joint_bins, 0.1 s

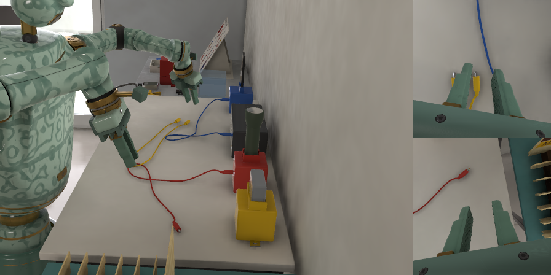R joints 141 65 -109 129 -114 95 -155, 454 -258 214, 38 6 -92, 16 -99 0, 27. L joints 97 87 -87 118 103 -110 129, 435 497 89, 18 33 -93, 89 -46 0, 27. Torso joints 259. Base. Camera 760 -1155 683, -14 90 -40, 98 18 4

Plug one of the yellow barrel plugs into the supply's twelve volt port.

128 128 128 128 128 128 128 62 125 123 125 130 130 122 153 62 128 128 128 128
